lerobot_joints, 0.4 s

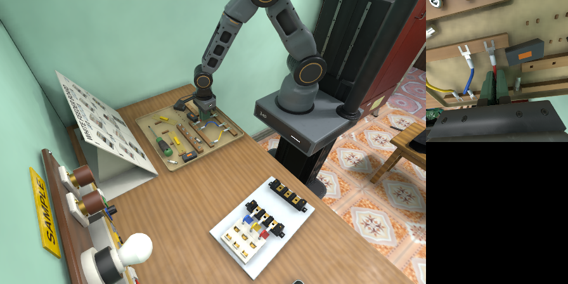R joints 34 31 123 0 26 -31, 369 -205 838, 0 0 -100, -3 -100 0, 5. Torso joints 498. Base. Camera 796 447 1484, -41 -56 -72, -81 58 0
{"j1.pos": 33.5, "j2.pos": 30.8, "j3.pos": 123.2, "j4.pos": -0.3, "j5.pos": 26.2, "j6.pos": -31.3, "grip.pos": 5, "t1.pos": 498.4, "forward.pos": 0.0, "left.pos": 0.0, "turn_left.pos": 0.0}

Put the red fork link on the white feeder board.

{"j1.pos": 30.6, "j2.pos": 21.5, "j3.pos": 125.6, "j4.pos": -0.3, "j5.pos": 32.8, "j6.pos": -28.6, "grip.pos": 4, "t1.pos": 498.4, "forward.pos": 0.0, "left.pos": 0.0, "turn_left.pos": 0.0}
